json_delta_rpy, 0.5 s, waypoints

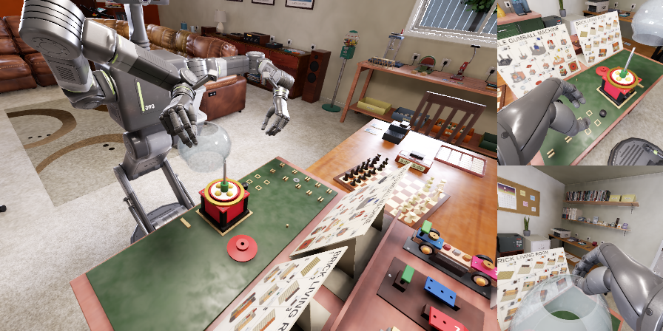R 484 -127 374, 69 -16 -70, 35 -78 52, 0, tips 15 40 124, 23 51 124, 7 53 125, -10 42 56, -22 42 51. L 411 272 242, -18 -51 -84, -94 34 0, 27, tips 15 -26 125, 23 -68 125, 6 -68 125, -10 -40 66, -21 -39 59. Base. Camera 918 -409 680, -53 61 -59, 72 69 7

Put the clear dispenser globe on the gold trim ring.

{"right": {"position": {"x": 13.3, "y": 59.3, "z": -47.1}, "rotation": {"roll": 0.4, "pitch": -0.2, "yaw": 11.2}, "thumb": {"thumb_x": 3.0, "thumb_y": 21.0, "thumb_z": -9.0}, "index": {"index_x": -1.3, "index_y": -6.1, "index_z": -2.5}, "middle": {"middle_x": -1.4, "middle_y": -11.7, "middle_z": -6.6}, "ring": {"ring_x": -0.1, "ring_y": 0.2, "ring_z": -0.3}, "little": {"little_x": 0.7, "little_y": -0.8, "little_z": 0.6}}, "left": {"position": {"x": -0.6, "y": 0.4, "z": -0.1}, "thumb": {"thumb_x": -0.1, "thumb_y": 0.3, "thumb_z": 0.0}, "index": {"index_x": 0.5, "index_y": 0.3, "index_z": 0.0}, "middle": {"middle_x": 0.0, "middle_y": -0.1, "middle_z": 0.0}, "ring": {"ring_x": -0.1, "ring_y": 0.3, "ring_z": -0.3}, "little": {"little_x": 0.2, "little_y": 0.0, "little_z": 0.1}}, "base": {"forward": 0.1, "left": 0.0, "turn_left": 0.0}}
